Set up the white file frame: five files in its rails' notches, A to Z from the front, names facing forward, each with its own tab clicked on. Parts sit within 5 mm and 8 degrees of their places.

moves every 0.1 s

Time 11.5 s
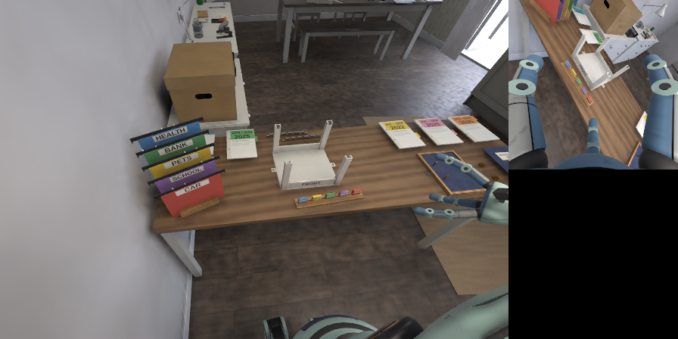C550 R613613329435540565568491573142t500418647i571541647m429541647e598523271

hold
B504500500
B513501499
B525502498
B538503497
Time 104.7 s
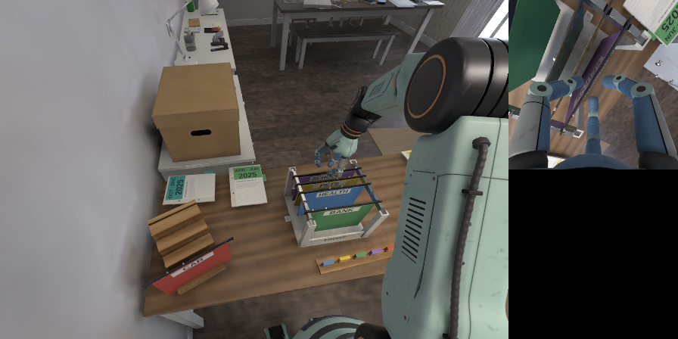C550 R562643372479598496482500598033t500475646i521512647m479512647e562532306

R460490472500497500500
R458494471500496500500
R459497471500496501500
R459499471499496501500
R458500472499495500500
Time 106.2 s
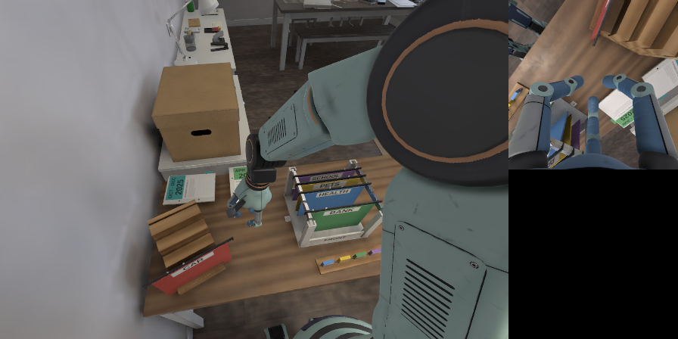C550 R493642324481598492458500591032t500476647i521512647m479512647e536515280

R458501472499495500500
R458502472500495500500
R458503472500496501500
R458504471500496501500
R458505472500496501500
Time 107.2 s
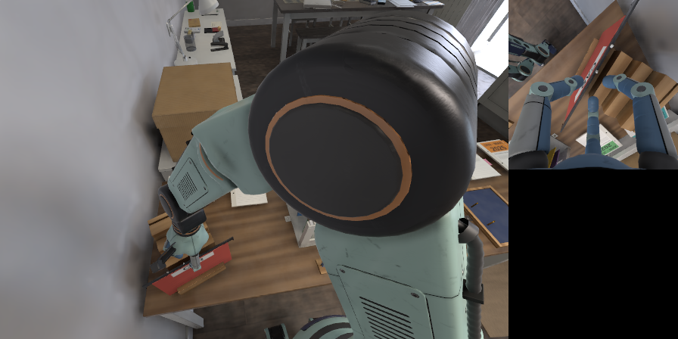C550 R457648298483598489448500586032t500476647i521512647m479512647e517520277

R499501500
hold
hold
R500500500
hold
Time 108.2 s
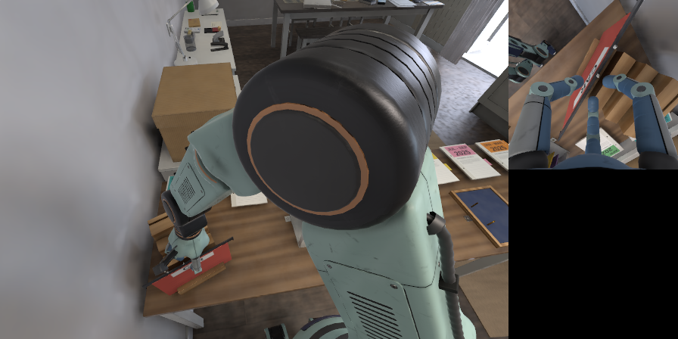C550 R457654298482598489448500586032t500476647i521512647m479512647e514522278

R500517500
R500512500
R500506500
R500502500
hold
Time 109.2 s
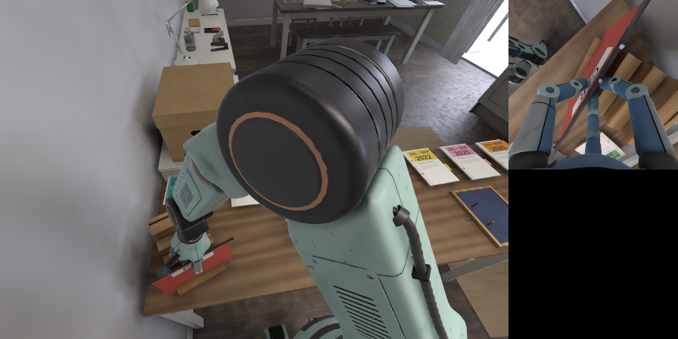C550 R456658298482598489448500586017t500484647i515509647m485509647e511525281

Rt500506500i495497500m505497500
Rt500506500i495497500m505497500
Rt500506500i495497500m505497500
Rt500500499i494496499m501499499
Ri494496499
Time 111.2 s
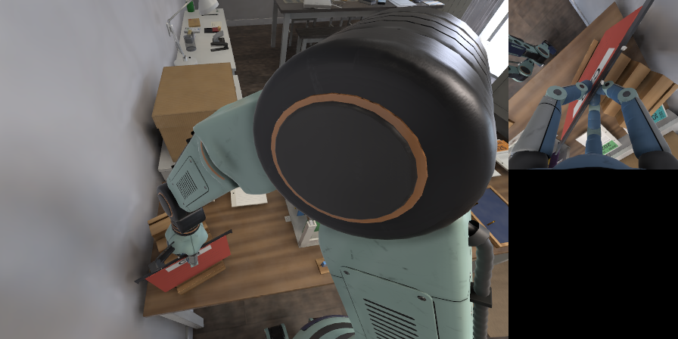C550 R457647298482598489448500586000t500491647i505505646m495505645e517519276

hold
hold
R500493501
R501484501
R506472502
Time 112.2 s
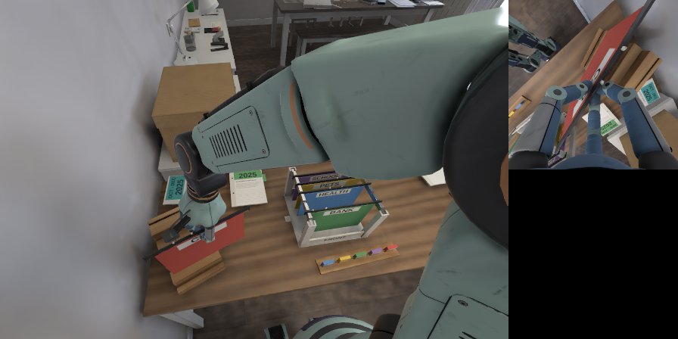C550 R471621305481598489448500586000t500491647i505505646m495505645e536510266

R544476519
R546480520
R548484521
R549488521
R549490521
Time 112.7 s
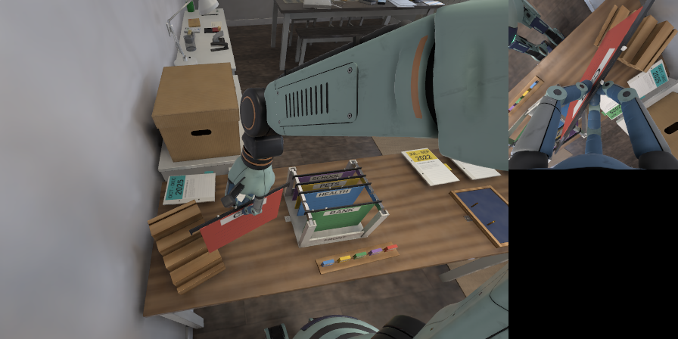C550 R497611316481598489448500586000t500491647i505505646m495505645e547507258

R549492521500501498500
R550493522500504499500
R549493521500507499500
R550493521501509499500
R550493521501509499500
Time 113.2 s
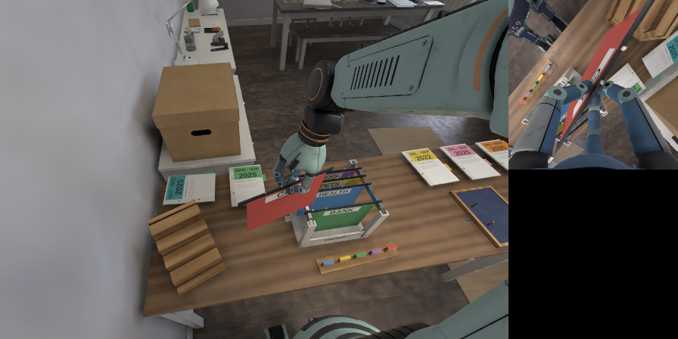C550 R524607328480598492458499591000t500491647i505505646m495505645e550507256

R549494522500508499500
R550494522500508499500
R550495523500509499500
R550495522500509499500
R549497522500509499500
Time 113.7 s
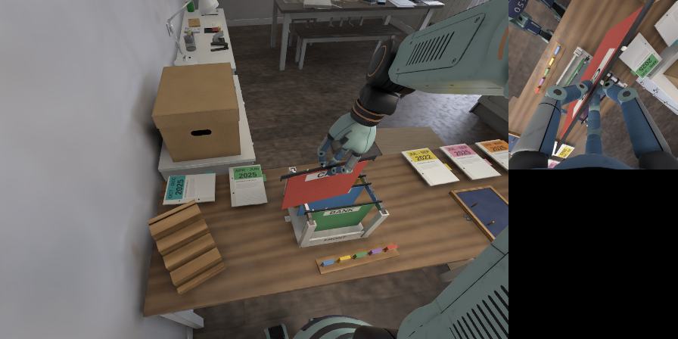C550 R550604340479598495473499596000t500491647i505505646m495505645e552508262

R550499522501509499500
R547503521501507500500
R541506518500505500500
R528509513500503499500
R515510507
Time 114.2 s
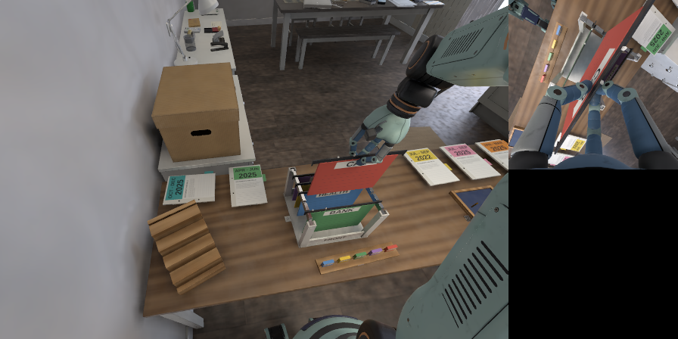C550 R571606349478598497482499598000t500491647i505505646m495505645e558511273

R506507502
hold
hold
hold
R500506499499500499500
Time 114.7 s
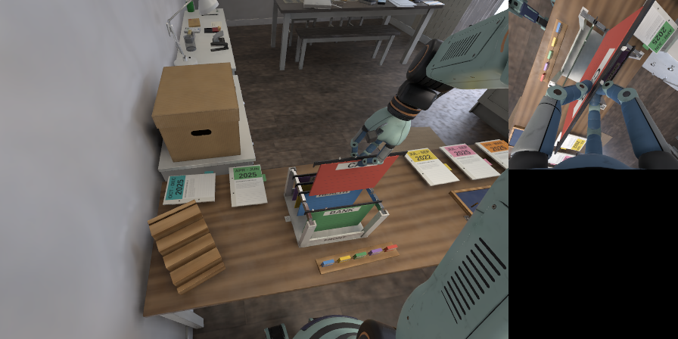C550 R572608349479598497482499598000t500491647i505505646m495505645e559512275

R500514498
R500526499499500500500
R500537500
R500544500
R499547500
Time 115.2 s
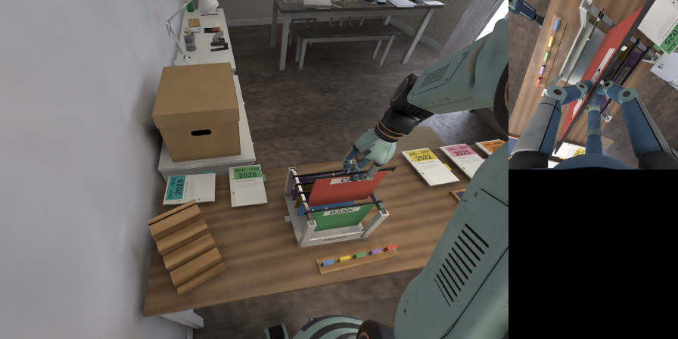C550 R572626348479598496482501598000t500491647i505505646m495505645e561515282

R499547500500500500500
R500547500
R501544500500500500500
R500538500
R500529500
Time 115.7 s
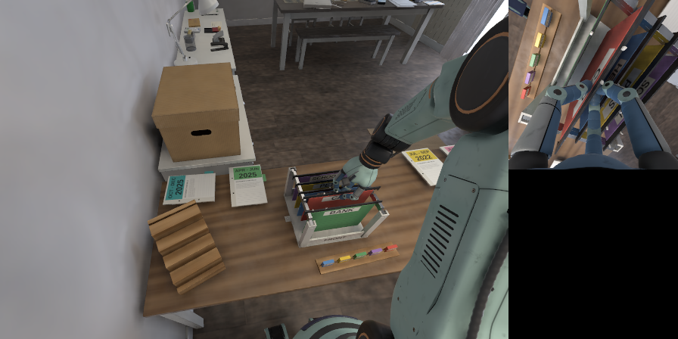C550 R572650348479598495482501598000t500491647i505505646m495505645e565523295

R500520500
R500514500
R500511500
R500506500
hold
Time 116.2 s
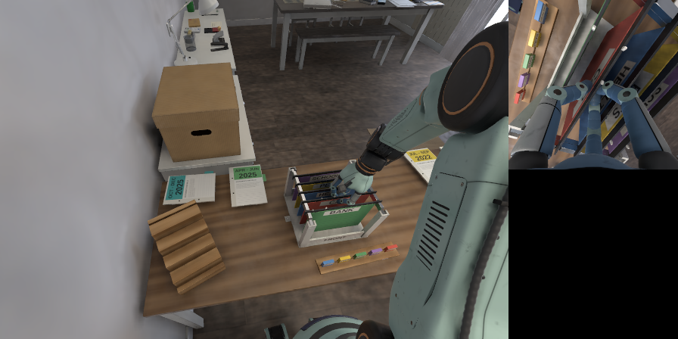C550 R572656349479598496482501598000t500491647i505505646m495505645e566527299

Ri470480470
hold
Rt500523485i476484479m524484480
Rt500508496i491494494m509494494
Rt500499500i501500500m499500500
Rt500497500i502501500m497501500
Rt500495500i504502500m496502500
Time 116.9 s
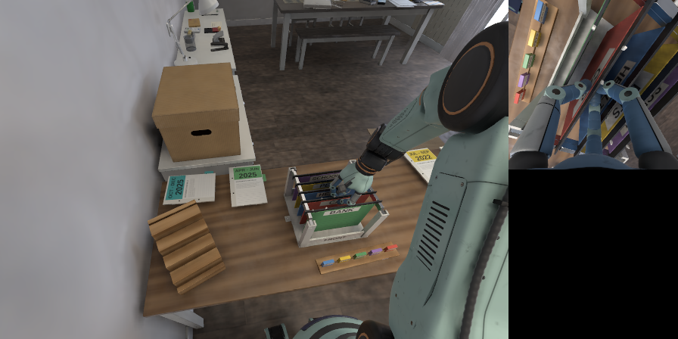C550 R572656349479598496482501598005t500488647i507507646m493507646e566527299

Rt500491499i509504500m492503500
Rt500491499i510503500m492503501
Rt500491499
Rt500492501
Rm498500501
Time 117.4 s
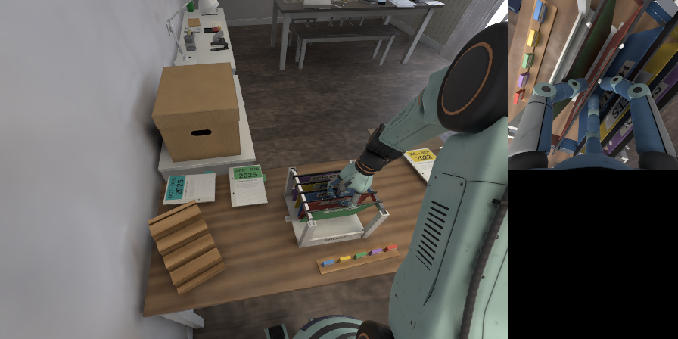C550 R572656349479598495482501598021t500482644i517510646m485510646e566527299

R500499498t500493502
R500494499t500493502i500499500
R500487499t500488502i504502500m495503500
R501476499t500489502
R503470495500500501500t500497501
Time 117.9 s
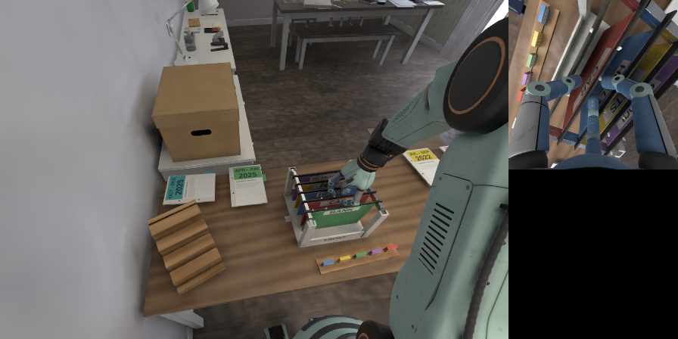C550 R572650349479598495482501598034t500471647i520511646m480511647e565524296

R511475480t500503500
R520486465500499502500t500506499
R525496457500498503500
R526504455499499503500t500502500
R526514457498499503500
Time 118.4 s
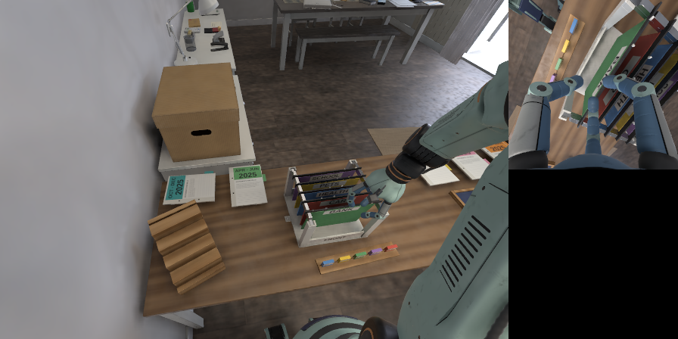C550 R582644331475597495481500598033t500475646i521512646m479513647e568517284

R524522461499499503500
R520533468499498503500
R516542475499498503500
R511548484499499502500
R508550492499499502500
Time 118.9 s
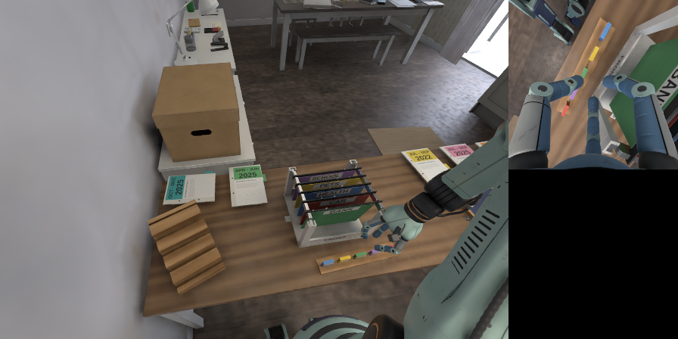C550 R592663315469595493479500598033t500475647i521512646m479513647e583526291

R505548497499499502500
R502544500
R500531501500500500500
R499519501
R500509501
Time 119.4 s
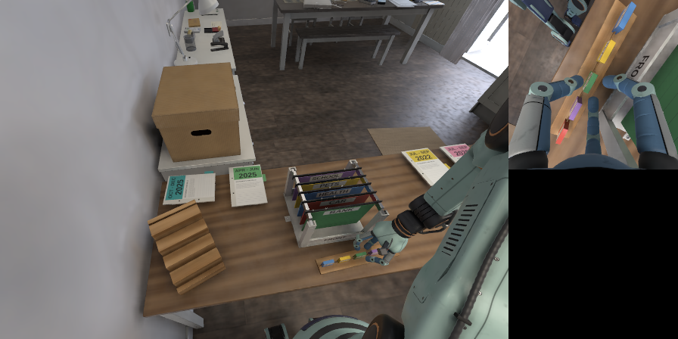C550 R593683314467594492478500597033t500475647i521512646m479513647e593541302

hold
hold
hold
hold
hold
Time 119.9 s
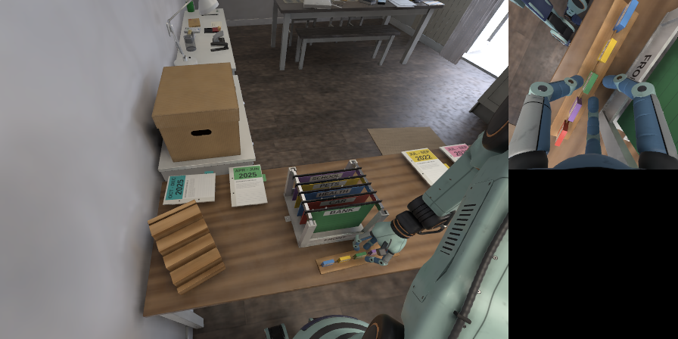C550 R593683314467594492478500597033t500475647i521512646m479513647e593541303

R499503501
R499507501
R499512501
R499515501
R499513500
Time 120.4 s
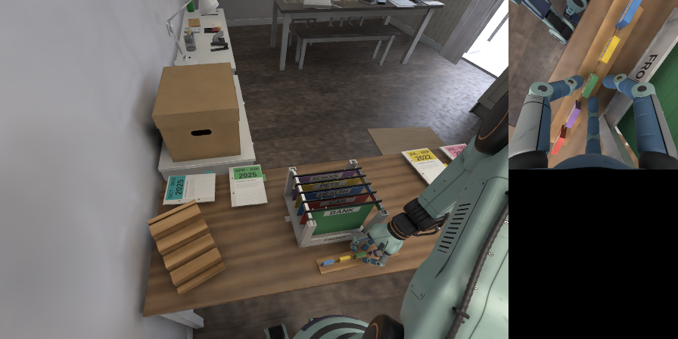C550 R593688315467594492478500597033t500475647i521512646m479513647e595545305

R500509500
R500504500
hold
hold
Rt500506500i495497500m505497500
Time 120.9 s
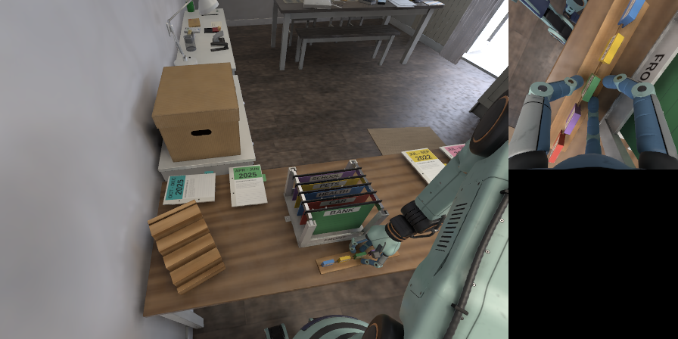C550 R592691315467594492478500597033t500475647i521512646m479513647e596547306

Rt500512500i490494500m510494500
Rt500507500i495497500m506497500
Rt500508496i490494495m511493495
Rt500517491i480488487m521488486
Rt500523487i473484481m527484480
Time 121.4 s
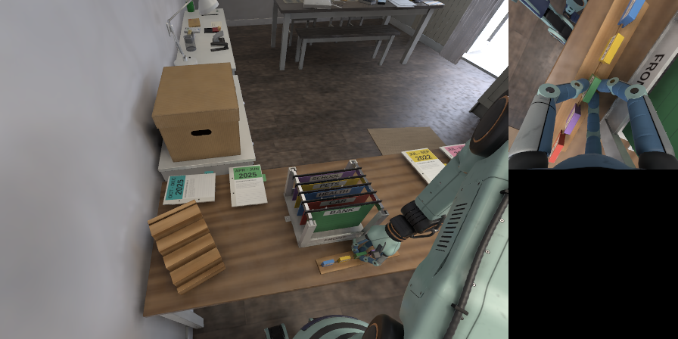C550 R592691315467594492478500597008t500485645i509507643m492507644e596547306

Rt500526484i476484481m524483480
R500497500t500527483i476483479m523483479
R500493500m524483478
R500488499
R500485498
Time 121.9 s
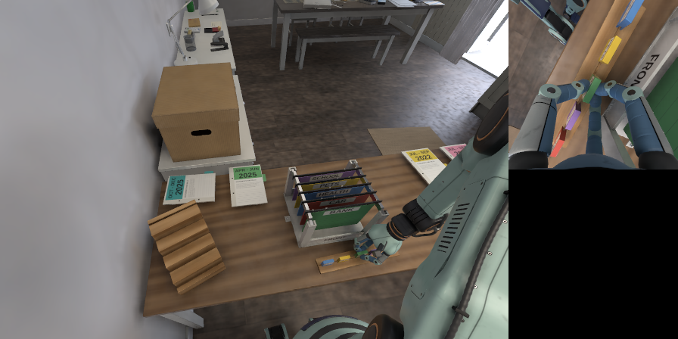C550 R592687315467594492478500597004t500487645i505507642m495507642e595544305

R500486498
R500490499500500501500i476483478
hold
hold
hold
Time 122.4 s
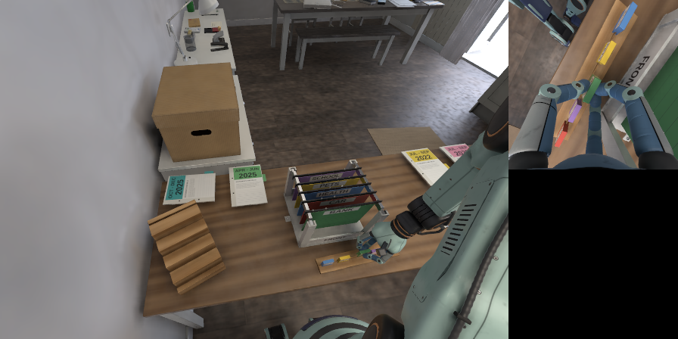C550 R592683314466594492478500598004t500487645i505507642m495507642e593541302

hold
R499495499
R497488498
R490478500
R483471504500501500500
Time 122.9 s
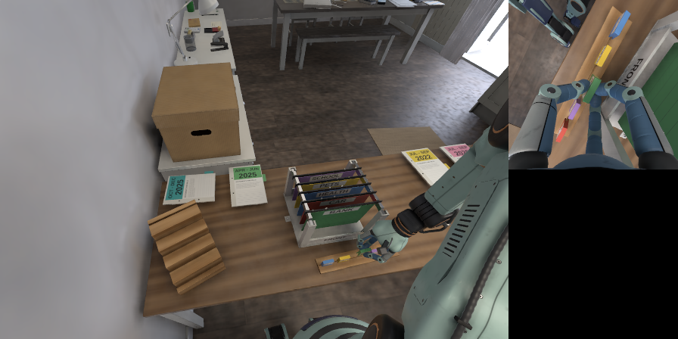C550 R590678314466594492478500597004t500487645i505507642m495507642e590536300

R477467510500501499500
R472465514500501499500
R470465517500501500500
R469466519500502500500
R469468520
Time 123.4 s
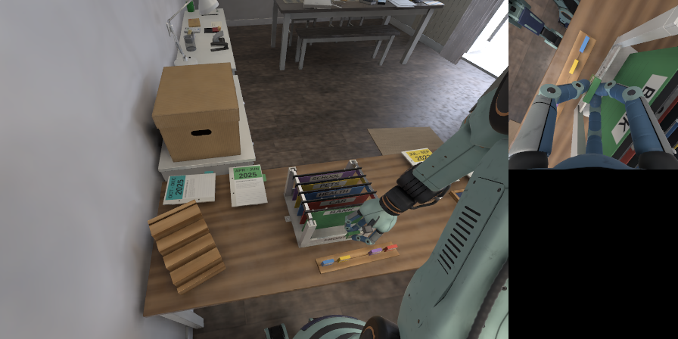C550 R576659322468595493480500598004t500487645i505507642m495507642e573523291

R469469520500501501500
R468470521500502501500
R468471520
R469476520500501500500
R472484518
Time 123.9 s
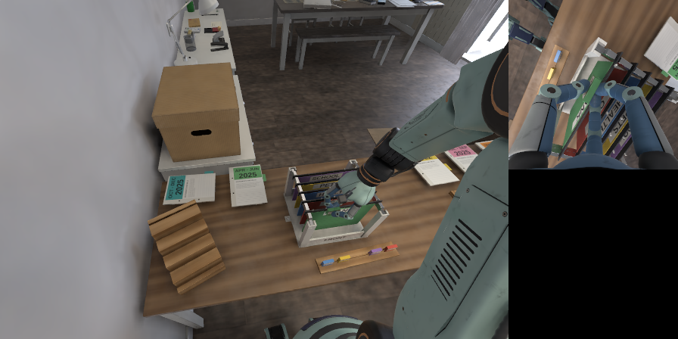C550 R558643333469595494483501599004t500487645i505507642m495507642e561516284

R481495513
R490503507
R496504503
hold
hold
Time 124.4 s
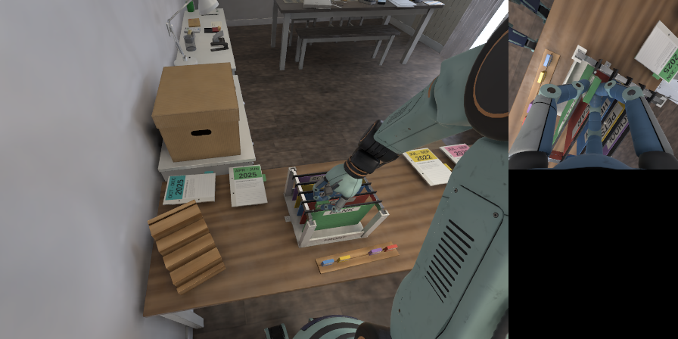C550 R552643336468595494483501599004t500487645i505507642m495507642e559517285

hold
hold
hold
R500504501500501500500
R500508502499501501500
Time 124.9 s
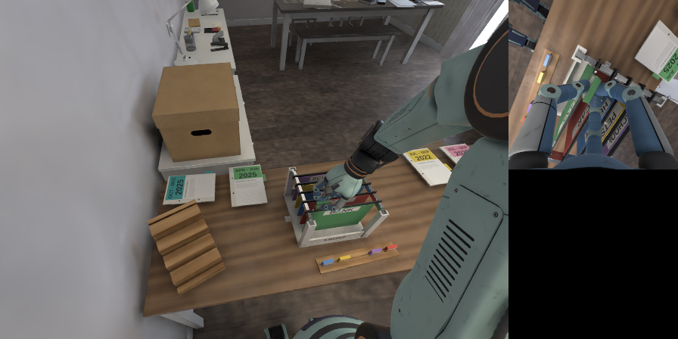C550 R552643337468595494483500599004t500487645i505507642m495507642e559517286

R499510501
R499511500
R500511500
R500511500
R500510500
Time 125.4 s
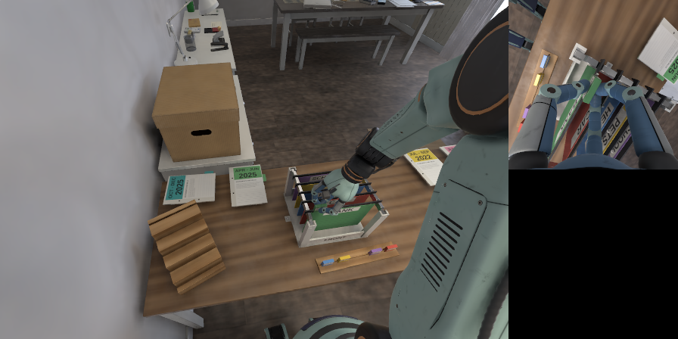C550 R552649337467594493484501599004t500487645i506507642m495507642e560520290

R500511501
R500511501
Rt500525484m523482479
R500506501
R500501500
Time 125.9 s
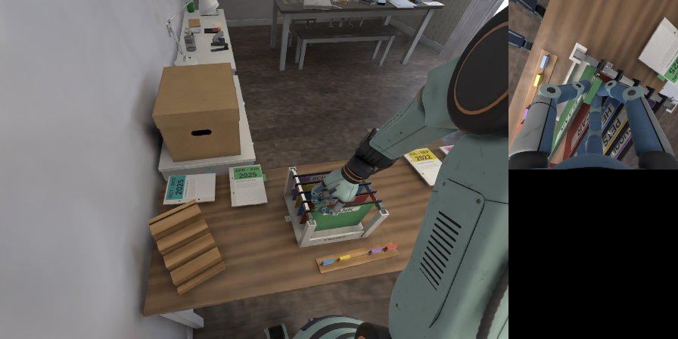C550 R552649337467594493484501599004t500487645i506507642m496507642e560520291

R500497501
R500493501
hold
R500497500
hold
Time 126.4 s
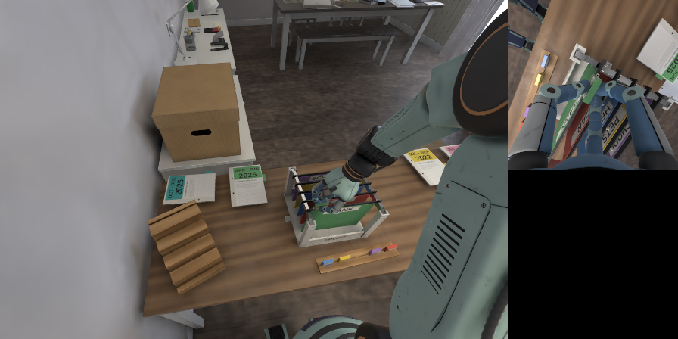C550 R552647337467594493484501599004t500487645i505507642m495507642e560519289

hold
hold
R500504500
R500507500t500519489i481486485m518486485
R500505500t500507497i493495496m507495496
Rt500499500i501500500m499500500
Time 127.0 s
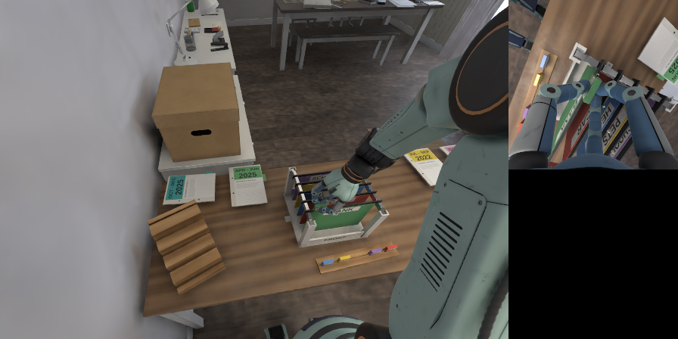C550 R552648337467594493484501599005t500487645i506507643m495507642e560519290

Rt500497500i502502500m498502500
Rt500497500i503502500m497502500
hold
hold
Rt500498500i504501501m496501501
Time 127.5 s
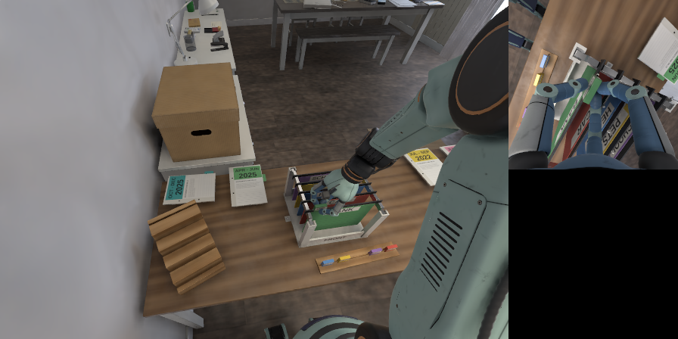C550 R552649337467594493484501599012t500483646i509510643m492510643e560520290

Ri504501501m495501501
Rt500498500i506501502m494501502
R500499500t500498501i506501502m494500502
R500494501t500498501m495500502
R502488502t500498501i503500502
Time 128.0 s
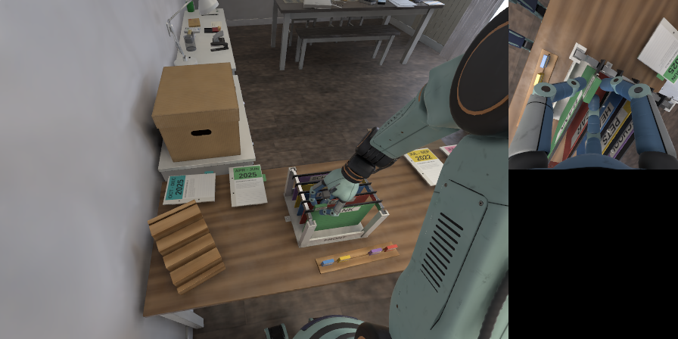C550 R552647337467594493484501599023t500480646i516511645m484510645e560519289

R511483498i502500501m498501501
R524482494t500496500i504501501m496502501
R537488490
R546496487500499500500
R551500487
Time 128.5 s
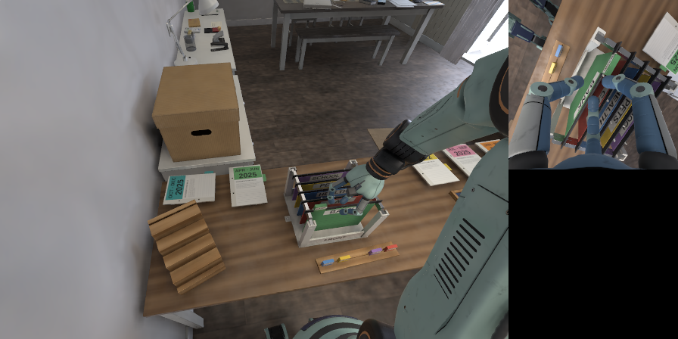C550 R567641334467594494483501599031t500476646i520512647m480512647e564517284

R552501487500499499500
R551502486500498499500m499500500
R550504486
R551507487499499500500
R550512488499499500500
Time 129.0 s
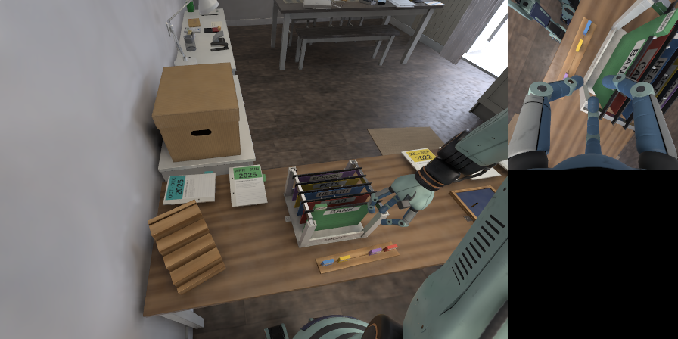C550 R595642326467594493481500598032t500476646i521512647m479512647e577520285

R547520489
R543526490500499499500
R537534492500498499500
R530541494
R522547497500499500500
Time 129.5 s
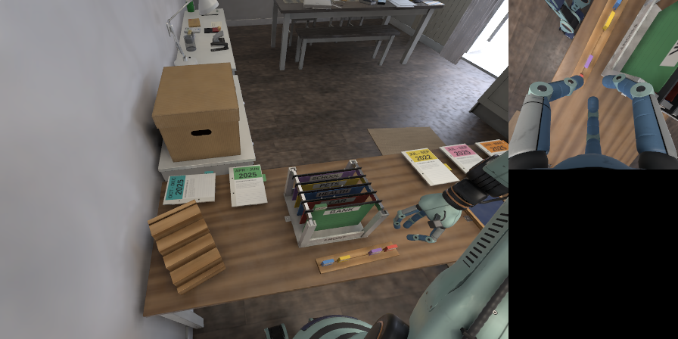C550 R617658321466594492479500598032t500476646i521512647m479512647e595532291

R515549499
R508548501501499499500
R503542502
R500531501
R499519501
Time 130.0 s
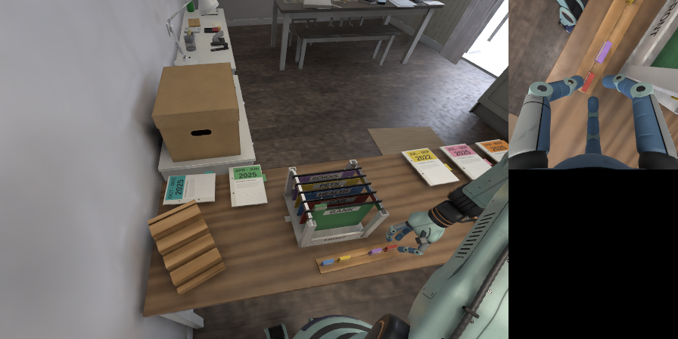C550 R622682321466594492477500597032t500476646i521512647m479512647e606548299

R500508501
R500502500
R500500500500500500500
hold
hold
R500503500
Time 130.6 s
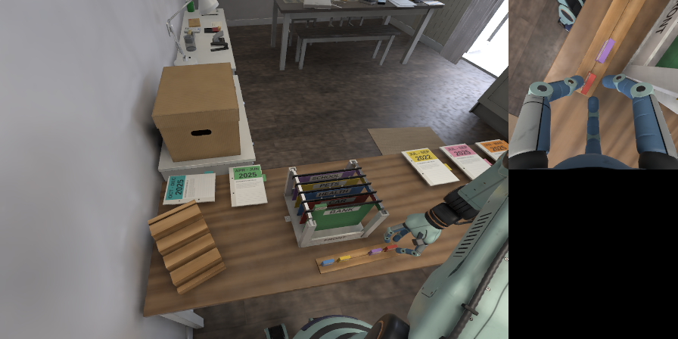C550 R622684322467594492478500597032t500476646i521512647m479512647e607550300

R500507500
R500511500
R500514499
R500513499500501500500
R501508500
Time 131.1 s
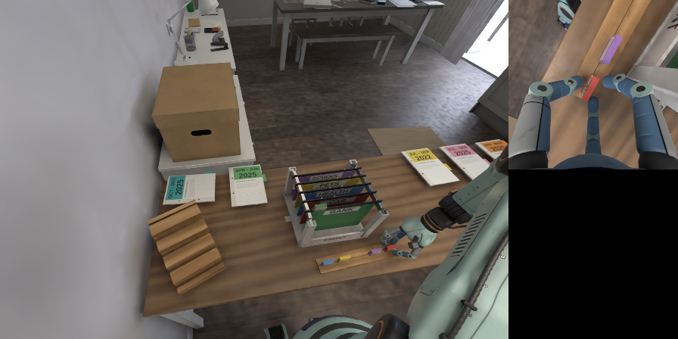C550 R622690321466594493478500598032t500476646i521512647m479512647e609554301

R500504500
hold
R500500500
Rt500506500i494497500m505497500
Rt500512500i490494500m510494500
Rt500505500i497498499m504498500
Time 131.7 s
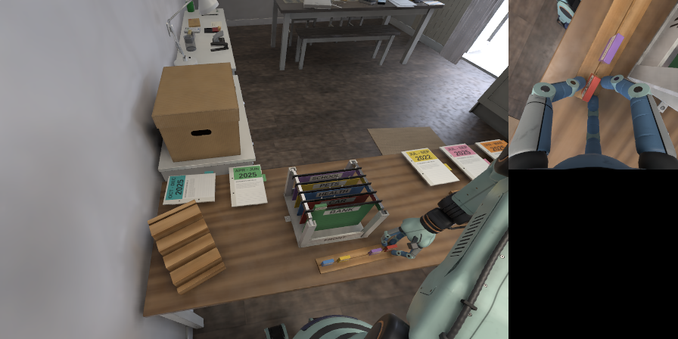C550 R622691321466594493478500598023t500481647i517510647m483510647e609555302

Rt500508497i488493494m511494495
Rt500516491i478487486m522488486
Rt500524486i470483478m529483478
Rt500527483i475483479m524483480
R500497500i475483477m524484478
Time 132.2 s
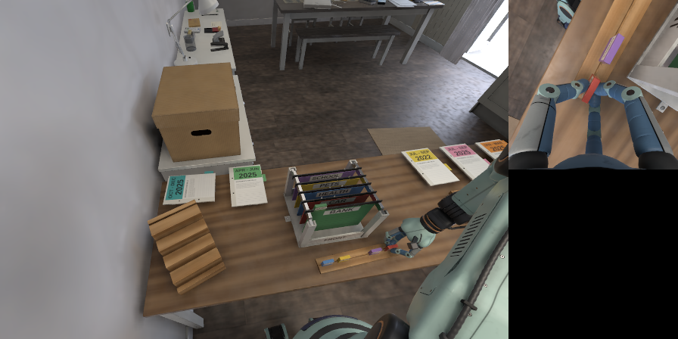C550 R622691321467594493478500598004t500486645i505506642m495506642e609555302

R500493500
R501487499
R501484498
R501486499
R500491500
